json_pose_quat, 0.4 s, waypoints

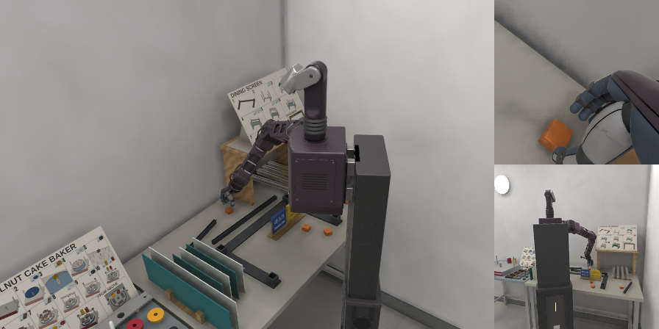R 461 -452 48, 0 0 -100, 80 -61 0, 40, tips 13 13 104, 18 66 105, 3 66 105, -10 67 102, -23 68 92. Base. Camera 1 1071 1157, 20 -85 -50, -98 -19 -7
{"arm": {"position": [0.461, -0.452, 0.048], "rotation": [0.001, -0.896, -0.444, 0.001], "gripper": 0.040, "thumb": [0.013, 0.013, 0.104], "index": [0.018, 0.066, 0.105], "middle": [0.003, 0.066, 0.105], "ring": [-0.010, 0.067, 0.102], "little": [-0.023, 0.068, 0.092]}, "base": [0.000, 0.000, 0.000]}

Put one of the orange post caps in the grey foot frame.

{"arm": {"position": [0.463, -0.453, 0.016], "rotation": [0.001, -0.907, -0.420, 0.001]}}
